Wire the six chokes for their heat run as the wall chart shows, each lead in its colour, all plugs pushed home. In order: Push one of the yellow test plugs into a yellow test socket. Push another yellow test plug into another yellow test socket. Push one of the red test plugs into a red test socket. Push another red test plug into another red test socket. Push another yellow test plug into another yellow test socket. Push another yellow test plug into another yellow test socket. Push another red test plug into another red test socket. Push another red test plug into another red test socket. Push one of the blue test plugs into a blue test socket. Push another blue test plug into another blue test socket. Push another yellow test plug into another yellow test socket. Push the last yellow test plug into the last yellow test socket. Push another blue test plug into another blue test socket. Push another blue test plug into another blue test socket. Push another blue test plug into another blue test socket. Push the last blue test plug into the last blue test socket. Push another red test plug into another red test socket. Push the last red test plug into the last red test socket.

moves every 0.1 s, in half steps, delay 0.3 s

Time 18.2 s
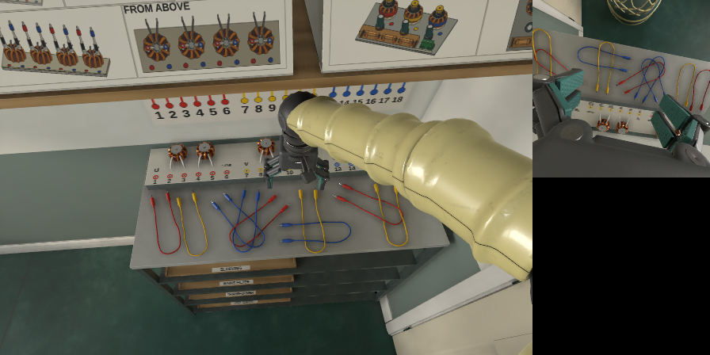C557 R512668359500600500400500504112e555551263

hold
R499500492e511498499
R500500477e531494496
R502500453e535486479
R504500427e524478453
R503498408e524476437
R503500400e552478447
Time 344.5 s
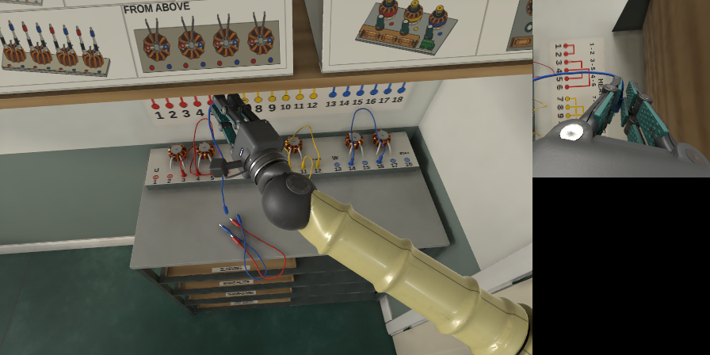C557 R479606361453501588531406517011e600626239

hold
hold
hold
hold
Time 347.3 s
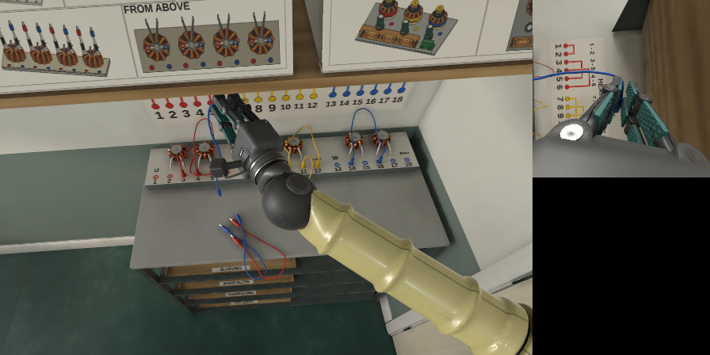C557 R479606361453501588531406517011e600626239

hold
hold
hold
hold
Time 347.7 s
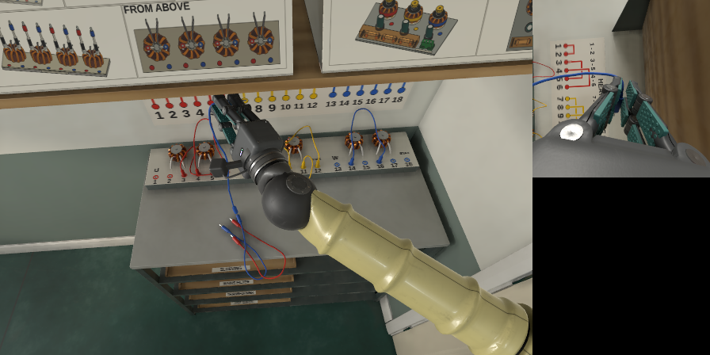C557 R479606361453501588531406517011e600626239

hold
hold
hold
hold
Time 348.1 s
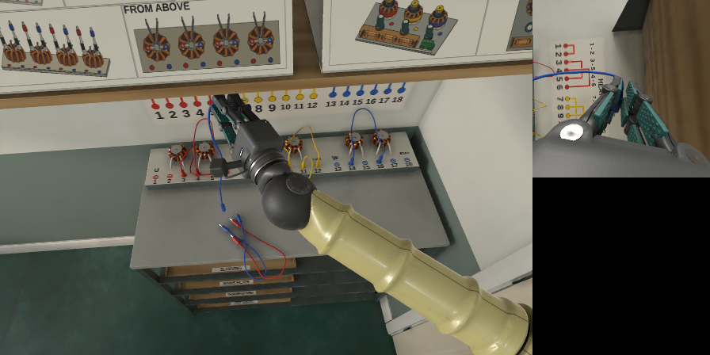C557 R479606361453501588531406517011e600626239

hold
hold
hold
hold
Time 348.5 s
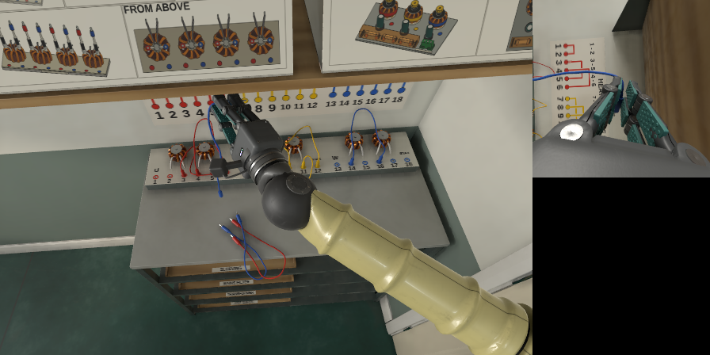C557 R479606361453501588531406517011e600626239

hold
hold
hold
hold
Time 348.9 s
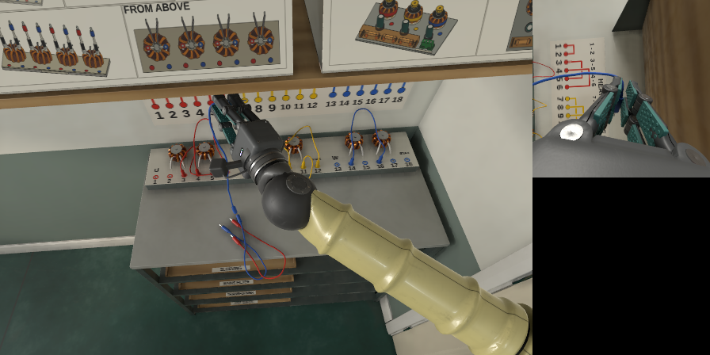C557 R479606361453501588531406517011e600626239

hold
hold
hold
hold
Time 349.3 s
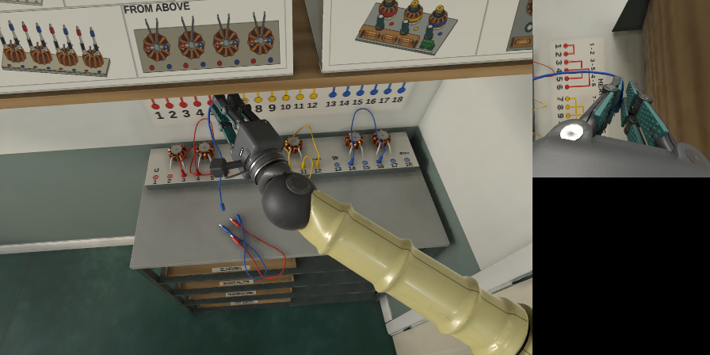C557 R479606361453501588531406517011e600626239

hold
hold
hold
hold
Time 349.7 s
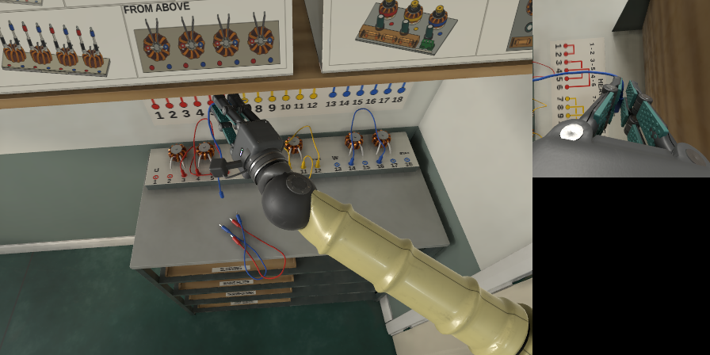C557 R479606361453501588531406517011e600626239

hold
hold
hold
hold
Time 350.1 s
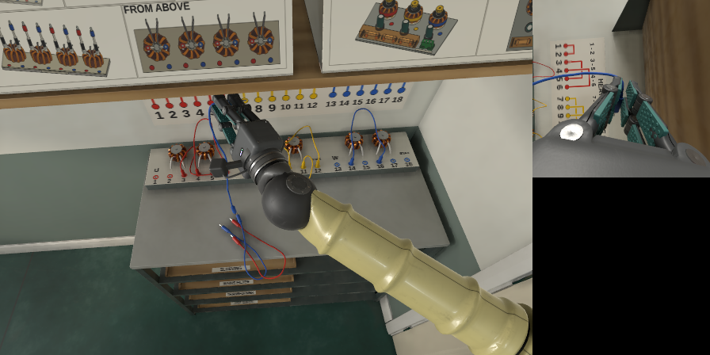C557 R479606361453501588531406517011e600626239

hold
hold
hold
hold
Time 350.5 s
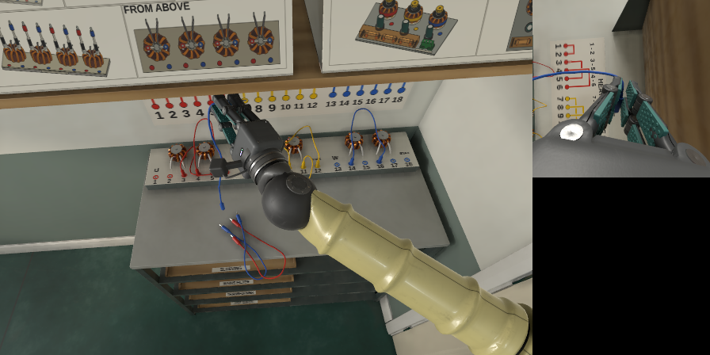C557 R479606361453501588531406517011e600626239

hold
hold
hold
hold
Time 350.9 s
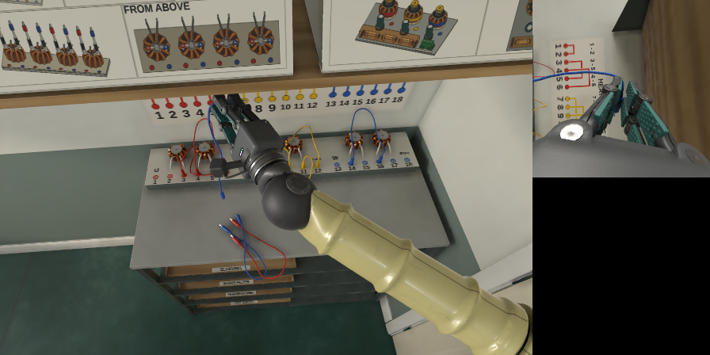C557 R479606361453501588531406517011e600626239

hold
hold
hold
hold
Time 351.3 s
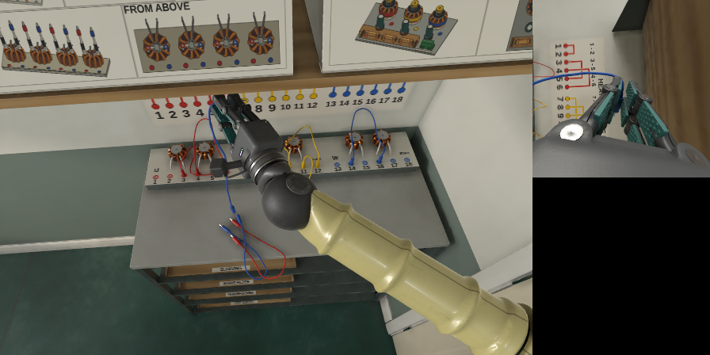C557 R479606361453501588531406517011e600626239

hold
hold
hold
hold
